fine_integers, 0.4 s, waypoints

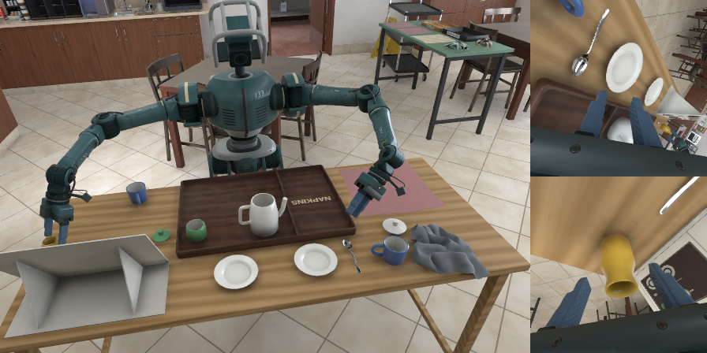R 499 -669 90, 32 -29 -90, 70 71 2, 76. L 618 277 134, 30 -64 -71, 31 -64 71, 30. Base. Camera 1436 -107 863, -82 11 -56, 16 99 -4
49855,-66882,9027,10391,25121,-2107,7600,61754,27741,13445,23095,5251,2125,3018,0,0,0

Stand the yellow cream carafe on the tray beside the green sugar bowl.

51417,-68397,4320,10496,25081,-2136,7600,61762,27737,13442,23094,5249,2123,3018,-22,2,0
